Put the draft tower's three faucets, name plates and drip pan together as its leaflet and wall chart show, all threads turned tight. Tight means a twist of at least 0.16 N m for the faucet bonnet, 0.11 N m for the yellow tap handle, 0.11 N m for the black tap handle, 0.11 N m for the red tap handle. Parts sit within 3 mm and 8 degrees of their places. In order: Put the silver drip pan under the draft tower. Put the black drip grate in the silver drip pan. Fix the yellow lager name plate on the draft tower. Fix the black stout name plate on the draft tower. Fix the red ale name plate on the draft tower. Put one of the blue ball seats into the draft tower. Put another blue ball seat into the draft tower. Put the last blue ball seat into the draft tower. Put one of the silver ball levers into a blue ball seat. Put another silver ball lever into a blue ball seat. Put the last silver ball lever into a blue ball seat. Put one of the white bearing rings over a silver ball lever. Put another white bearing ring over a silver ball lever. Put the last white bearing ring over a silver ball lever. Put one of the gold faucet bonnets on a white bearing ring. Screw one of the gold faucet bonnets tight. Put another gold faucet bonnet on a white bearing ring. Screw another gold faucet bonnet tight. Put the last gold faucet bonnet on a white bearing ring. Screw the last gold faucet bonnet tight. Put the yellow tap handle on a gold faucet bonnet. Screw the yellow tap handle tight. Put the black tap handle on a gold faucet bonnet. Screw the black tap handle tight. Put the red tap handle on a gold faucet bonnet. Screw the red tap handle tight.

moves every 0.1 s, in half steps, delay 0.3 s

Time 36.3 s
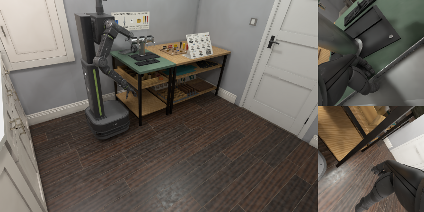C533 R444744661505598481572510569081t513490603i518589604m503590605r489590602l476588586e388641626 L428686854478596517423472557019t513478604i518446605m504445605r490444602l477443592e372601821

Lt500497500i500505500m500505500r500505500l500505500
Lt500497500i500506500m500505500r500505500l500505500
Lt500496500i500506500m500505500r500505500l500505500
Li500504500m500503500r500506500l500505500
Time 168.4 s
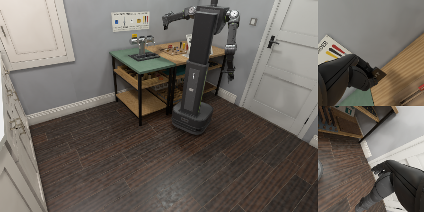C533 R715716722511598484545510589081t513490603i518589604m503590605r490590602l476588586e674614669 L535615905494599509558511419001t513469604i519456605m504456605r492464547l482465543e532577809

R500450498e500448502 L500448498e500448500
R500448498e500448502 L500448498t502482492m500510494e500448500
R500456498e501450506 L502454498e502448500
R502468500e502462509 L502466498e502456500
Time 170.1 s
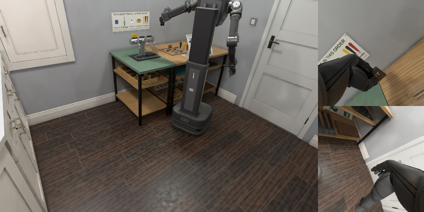C533 R715700722511598484545510589081t513490603i518589604m503590605r489590602l476588586e674596670 L521603891492599510557513419001t512470604i519456605m504456605r492464547l482465543e529567794

L402526405501500504500e514530419
L402526407501500504500e518532428
L402528407e518526434
L404526407501500504500e517518442
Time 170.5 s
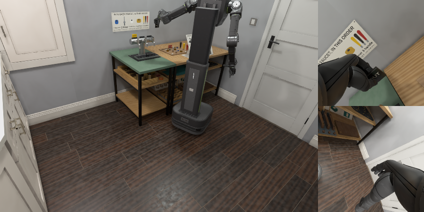C533 R715700722511598484545510589081t513490603i518589604m503590605r489590602l476588586e674596670 L504607875491599511557514419001t512470604i519456605m504456605r492464547l482465543e529571778

L404526405503500505500e521520451
L406526408e516512456
L409528410503498505500
L418526418501498506500
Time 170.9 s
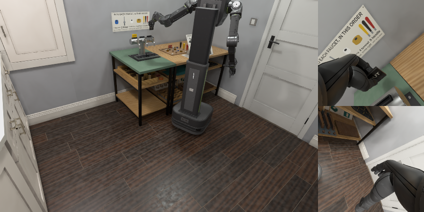C533 R715700722511598484545510589081t513490603i518589604m503590605r489590602l476588586e674596670 L485612857489599512557516419001t512470604i519456605m504456605r492464547l482465543e532576764

L424524426503500507500e508506483
L436520437e510510492
L450520448503500505500
L463518461503500507500
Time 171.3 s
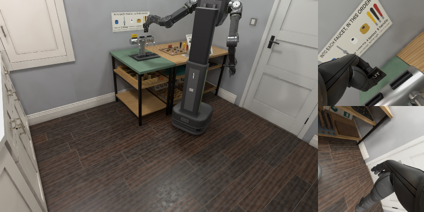C533 R715700722511598484545510589081t513490603i518589604m503590605r489590602l476588586e674596670 L471617845487598513556519420001t512470604i519456605m504456605r492464547l482465543e533576760

L475516472
L487510485
L495504493
hold
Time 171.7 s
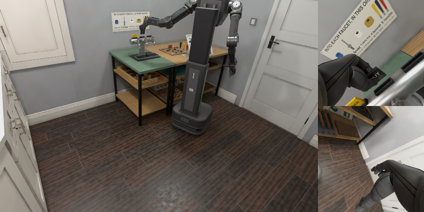C533 R715700722511598484545510589081t513490603i518589604m503590605r489590602l476588586e674596670 L462620836484598515555522420001t512470604i519456605m504456605r492464547l482465543e534577759

hold
hold
Lt500482493i498511495m501509495
hold
L505496503
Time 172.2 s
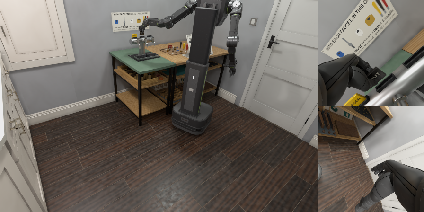C533 R715700722511598484545510589081t513490603i518589604m503590605r489590602l476588586e674596670 L461621834483597516555522420001t512470604i519456605m504456605r492464547l482465543e535577759

Lt501481493m498507497
hold
hold
Lt503481492m499510494
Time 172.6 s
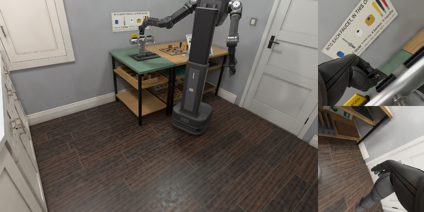C533 R715700722511598484545510589081t513490603i518589604m503590605r489590602l476588586e674596670 L461621835483597515555522420001t511470604i520458604m507456605r492464547l482465543e535577759

hold
hold
L503506503500496502500
L505514505499490504500
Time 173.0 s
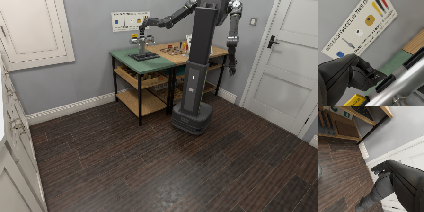C533 R715700722511598484545510589081t513490603i518589604m503590605r489590602l476588586e674596670 L461621835483597515555522420001t510470604i521458604m505455606r492464547l482465543e535577759

L507520508499488504500
L507520508499486504500t504481493
L505518505499490504500
L503514503
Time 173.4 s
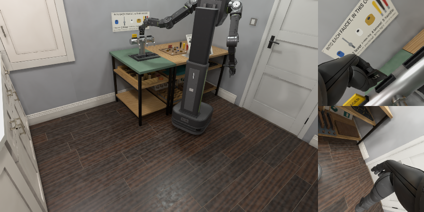C533 R715700722511598484545510589081t513490603i518589604m503590605r489590602l476588586e674596670 L461623835482597515558523421000t511470604i521458605m506455605r492464547l482465543e536579759

L505510503
L509504504
L508504502501502496500
L504504501504504491500t505481492i497508496
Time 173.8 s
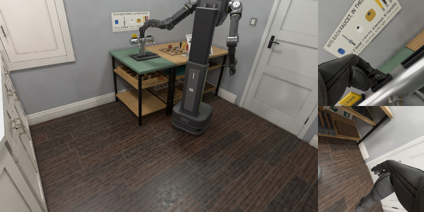C533 R715700722511598484545510589081t513490603i518589604m503590605r489590602l476588586e674596670 L461626836479597513561523425001t511470604i521458605m506455605r492464547l482465543e537581761

L500504498
L503504497
L503504495502500498500
L503504497498500498500
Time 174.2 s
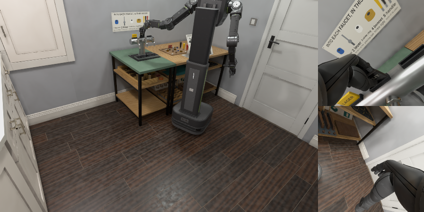C533 R715700721511598484545510589081t513490603i518589604m503590605r489590602l476588586e674596670 L462626836482597515561523424001t512469604i520458605m506455605r492464547l482465543e536581761

L500504500490500492500
L497504505479500485500
L494506509470500479500
L494506511468500479500
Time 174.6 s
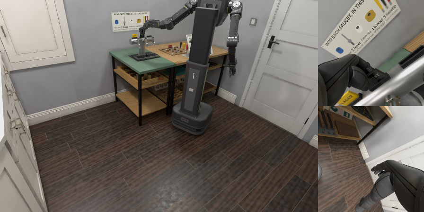C533 R715700721511598484545510589081t513490603i518589604m503590605r489590602l476588586e674596670 L462626836484597516561523424001t512469604i521457605m506455605r492464547l482465543e536581760

L494512509475500482500
L496516507
L498516502
hold
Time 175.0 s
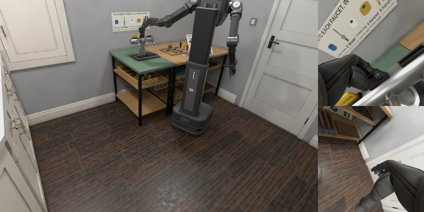C533 R715700721511598484545510589081t513490603i518589604m503590605r489590602l476588586e674596670 L462627836494600503562506422001t513469604i521457605m506455605r492464547l482465543e532575767

hold
hold
L500508500
L500500500
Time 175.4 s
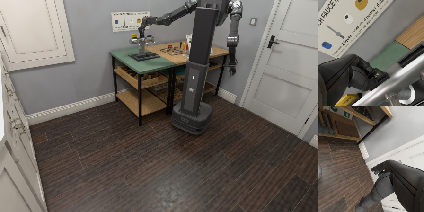C533 R715700721511598484545510589081t513490603i518589604m503590605r489590602l476588586e674596670 L461627837498600497562499422001t513470604i520457605m506456604r492464547l482465543e530573771

L500492500
L500486500500498502500
L501480496508496512500
L505478495518496522500
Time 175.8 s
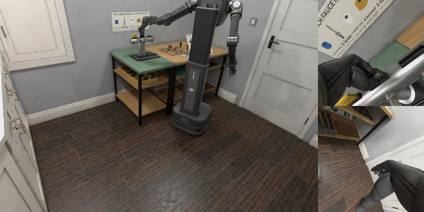C533 R715700721511598484545510589081t513490603i518589604m503590605r489590602l476588586e674596670 L461627837498600497562499422001t513470604i520457605m506456604r492464547l482465543e530573770

L508478492525494528500
L510480492526494530500
L508486493520496523500t504480492m499508496
hold
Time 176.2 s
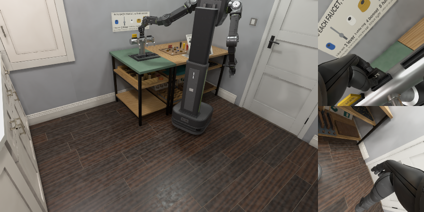C533 R715699722511598484545510589081t513490603i518589604m503590605r489590602l476588586e674596670 L461625837493600500564505423001t513470604i520457605m506456605r492464547l482465543e531574766

L504498501
hold
hold
hold
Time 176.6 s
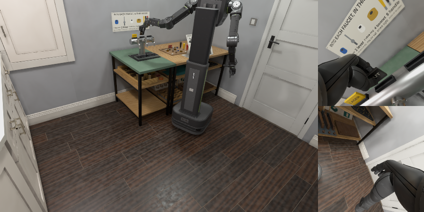C533 R715699721511598484545510589081t513490603i518589604m503590605r489590602l476588586e674596670 L461622836479597511564522426001t514470604i520457605m506456605r492464547l482465543e536579759

L502504500500502500500
L502508500500504500500
L502512500500506500500
L502514498500506500500
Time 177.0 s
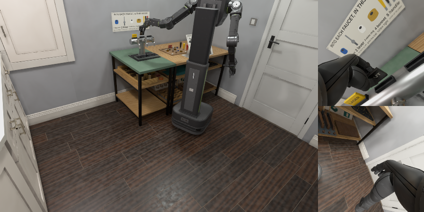C533 R715699722511598484545510589081t513490603i518589604m503590605r489590602l476588586e674596670 L461622836478597512563523426001t514470604i520457605m506456605r492464547l482465543e536579759

L502514498
L502514498
L505510503
L507504506502502500500
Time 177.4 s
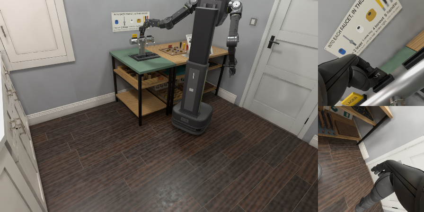C533 R715699722511598484545510589081t513490603i518589604m503590605r489590602l476588586e674596670 L461625836479597512561523424001t514470604i520457605m506456605r492464547l482465543e536579760

L507504504503502497500
L504504501506504493500
L504504499506502493500
L505504497503502495500
